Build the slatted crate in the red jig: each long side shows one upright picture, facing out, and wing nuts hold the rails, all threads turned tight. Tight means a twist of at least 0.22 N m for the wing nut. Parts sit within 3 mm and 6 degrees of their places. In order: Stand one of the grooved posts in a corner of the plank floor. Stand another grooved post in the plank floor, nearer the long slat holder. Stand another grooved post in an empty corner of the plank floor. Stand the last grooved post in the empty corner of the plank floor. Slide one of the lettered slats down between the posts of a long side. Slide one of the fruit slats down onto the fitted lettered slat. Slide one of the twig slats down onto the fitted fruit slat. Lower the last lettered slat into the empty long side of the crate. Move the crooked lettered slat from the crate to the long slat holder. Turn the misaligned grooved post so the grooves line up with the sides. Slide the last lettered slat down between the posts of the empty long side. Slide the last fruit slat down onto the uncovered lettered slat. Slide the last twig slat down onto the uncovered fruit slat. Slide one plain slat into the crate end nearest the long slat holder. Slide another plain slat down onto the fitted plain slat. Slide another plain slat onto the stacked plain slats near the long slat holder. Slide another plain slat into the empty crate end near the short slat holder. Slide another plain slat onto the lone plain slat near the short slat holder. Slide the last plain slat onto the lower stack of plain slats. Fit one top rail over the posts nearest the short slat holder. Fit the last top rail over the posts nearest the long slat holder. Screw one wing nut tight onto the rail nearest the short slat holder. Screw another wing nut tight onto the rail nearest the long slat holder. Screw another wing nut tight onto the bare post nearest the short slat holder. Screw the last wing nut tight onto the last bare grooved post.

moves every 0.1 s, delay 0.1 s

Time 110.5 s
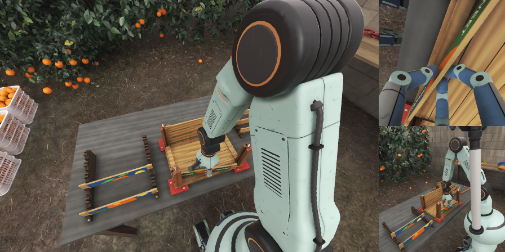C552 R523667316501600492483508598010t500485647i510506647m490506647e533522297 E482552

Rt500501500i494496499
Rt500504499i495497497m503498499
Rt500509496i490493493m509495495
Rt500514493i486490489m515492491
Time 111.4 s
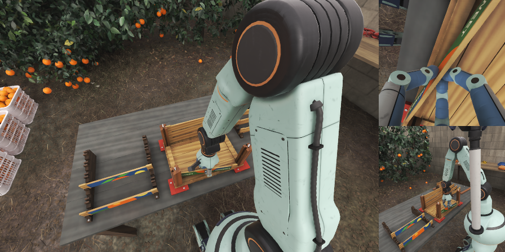C552 R523667316501600492483508598003t500487646i504505646m493505645e533522297 E482552

R500474500
R500463499
R500458499
R500456500
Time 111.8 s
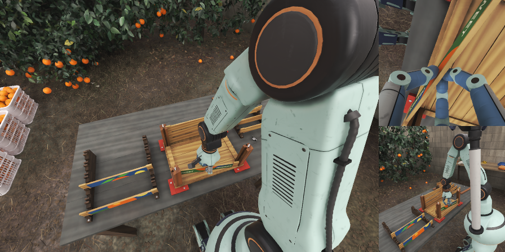C552 R523658316501600492483508598003t500487646i504505646m493505645e537516288 E482552

R500456500
R500456500
R500456500
R498455500
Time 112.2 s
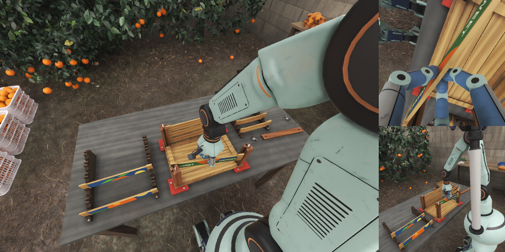C552 R523636316501600492483508598003t500487646i504505646m493505645e547508266 E482552

R494457499500499499500
R476467495
R456480491499498500500
R443493489499497500500
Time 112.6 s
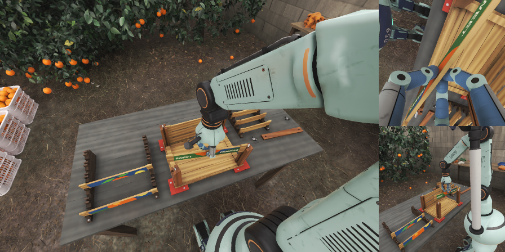C552 R515620315502600493482507598003t500487646i504505646m493505645e550506259 E482552

R439502488499497500500
R438506486
R437507486500498501500
R436508486500498501500
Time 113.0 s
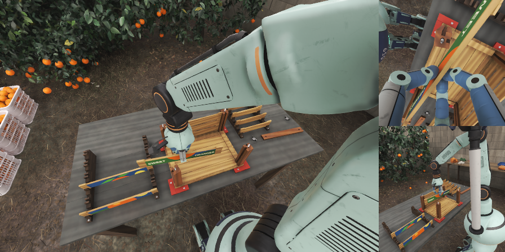C552 R490620309504600492478508597003t500487646i504505646m493505645e541509268 E482552

R436508486499498501500
R437507487499497501500
R437508487
R438509486499498501500i487490491
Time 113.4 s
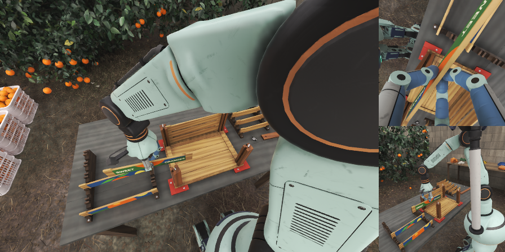C552 R466622304504600492475509596003t500487646i504505646m493505645e528513273 E482552

R438511486499498501500
R442520488500497501500
R448532489500497501500
R463546492499497500500
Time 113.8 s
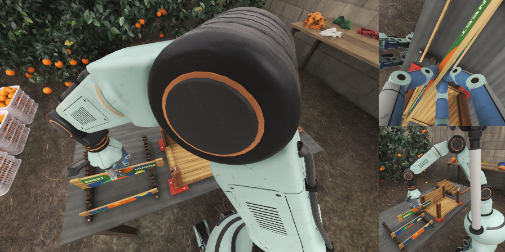C552 R438628297505600492471509595003t500487646i504505646m493505645e504525277 E482552

R477555496
R489553499500498501500
R497545499
R500533500500499501500
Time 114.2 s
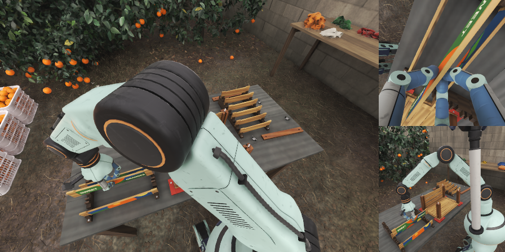C552 R429647295506599492468510594003t500487646i504505646m493505645e493534280 E482552

R501524500
R501519500
R500515500
R500509500
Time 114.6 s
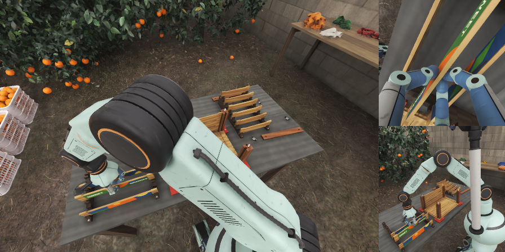C552 R429659295505599492467510594003t500487646i504505646m493505645e489540282 E482552

hold
hold
hold
R499501500
R499503500501500501500
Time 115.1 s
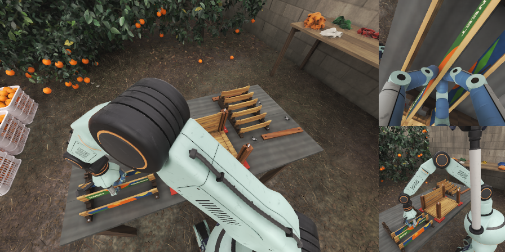C552 R429661295505600492467510594003t500487646i504505646m493505645e488541282 E482552

R500505500
R500507500
R500509500
R500508500
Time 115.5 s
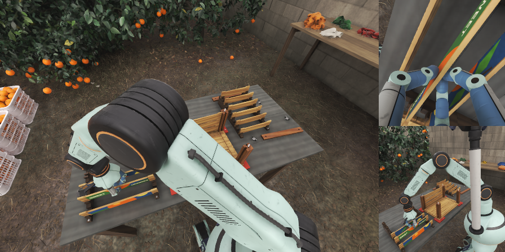C552 R429664295504600492467509594003t500487646i504505646m493505645e487542282 E482552

R500504500
R500501500
hold
hold
Rt500507497i494495496m507496496
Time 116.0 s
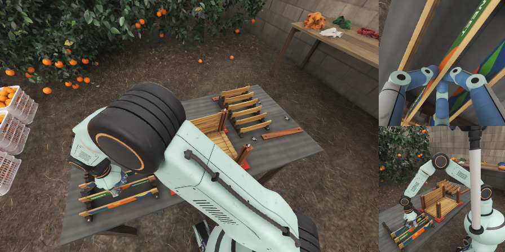C552 R429665295504600492467509594003t500487646i504505646m493505645e487543282 E482552

Rt500501500i499500500m501500500
Rt500498500i502501500m498501500
Rt500496500i504502500m496502500
Rt500496499
hold
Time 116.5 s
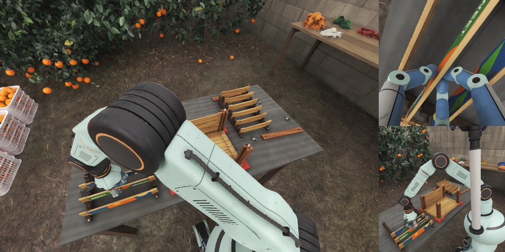C552 R429665295504600492467509594009t500484647i507506646m491506645e487543282 E482552

Rt500500499i506503500m498501501
Rt500501500i506502500m497501501
Rm497501501
Rm497501501
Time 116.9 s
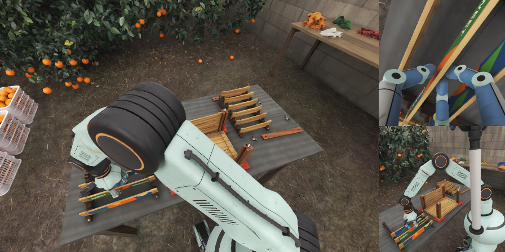C552 R429665295504600492467509594015t500483646i512508646m488507646e487543282 E482552

hold
hold
R500488500t500488500i511506500m489507500
R502475501500498500500t500476500i521512500m479512500
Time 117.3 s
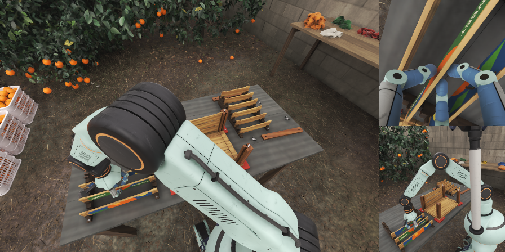C552 R429663295504600492467509594021t500481646i515510646m484509647e488542282 E482552

R513466501500490501500t500477500i521511500m479512500
R525464502500481502500
R539466504500475502500
R549470506501472502500
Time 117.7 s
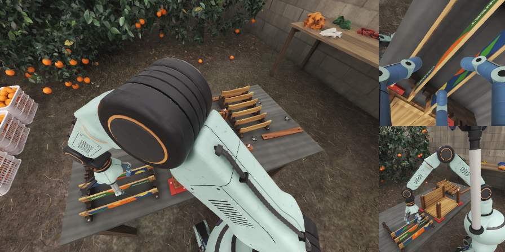C552 R437650296503600493449507586065t500459647i535520646m465520647e495533280 E482552

R553472506501472501500i501501500
R554472506501472501500
R553472505501472501500
R554471505501471501500
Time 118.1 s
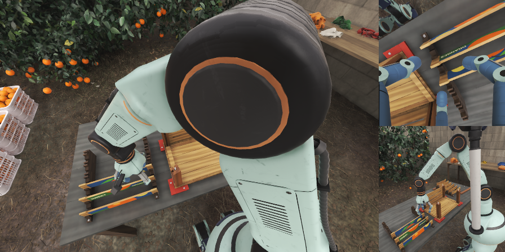C552 R462636299501600496415503553068t500458646i536521646m464521647e521516275 E482552

R554472506501472500500
R553473506502472500500
R549478505502472500500
R541487504501474499500
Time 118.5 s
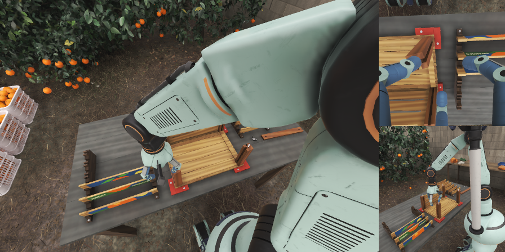C552 R484625302500600499401500513068t500458646i536521646m464521647e541508266 E482552

R525501503501483499500
R509512502501491499500
R501511501
hold
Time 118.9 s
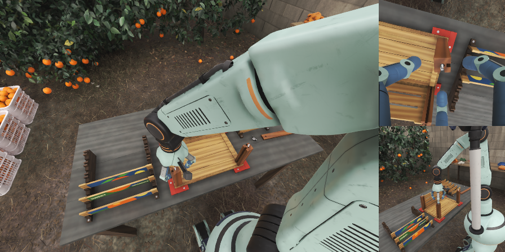C552 R491627302501600500400501496068t500458646i536521646m464521647e545507264 E482552

hold
hold
R499510500t500511500i491495500m510494500
R499521500499501501500t500508499i490494498m510494498
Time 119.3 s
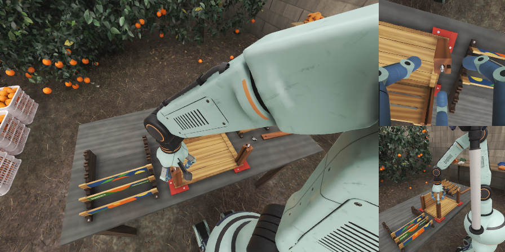C552 R491629303501600500400501496065t500460647i535520646m465520647e543508265 E482552

R500526500t500503500i497498500m503498500
R500526500t500504500i496498500m504498500
R500527500t500510498i490494498m511494497
R500526500t500523492i474485489m527485488
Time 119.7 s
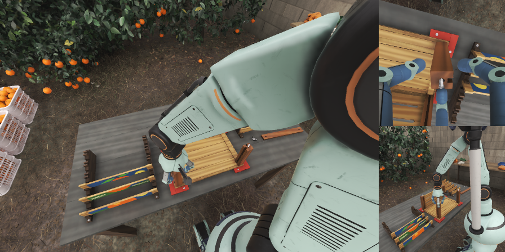C552 R491639302500600499400500497051t500466646i529517646m471517646e538510270 E482552

R500523500t500504499i495497499m505497499
R501519500t500494502i506503503m493504503
R501513498t500492503i510503504m489506505
Rt500494503i509502503m490506504
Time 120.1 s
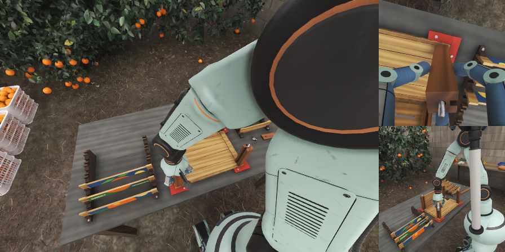C552 R491649302500600499400500497043t500470646i525515646m475514646e530513276 E482552

R500500500t500499501i503501501m497502501
Rt500501500i500500499m501500500
Rt500507499i494497499m507496499
hold
